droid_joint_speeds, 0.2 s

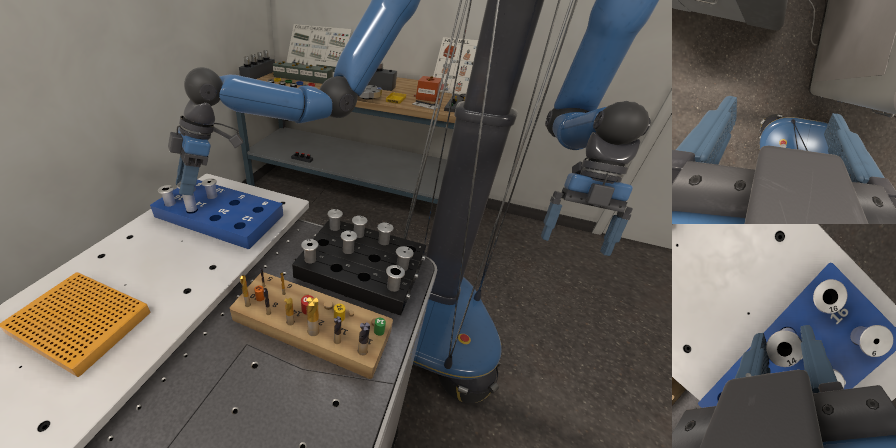R joints 36 28 80 0 -86 0, 568 -570 1027, 31 -22 -92, -59 -81 0, 35. L joints 6 -20 135 2 -93 -6, 377 240 1013, 37 0 -93, 1 -100 0, 94. Torso joints 808. Base. Camera 1068 40 1449, -73 -33 -60, -42 91 1

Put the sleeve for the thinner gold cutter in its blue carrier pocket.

[-0.01, -0.01, -0.04, -0.01, 0.05, 0.01, 0.73, 0.01, 0.00, 0.00, 0.01, 0.00, -0.01, 0.00, 0.000, 0.000, 0.000, 0.00]
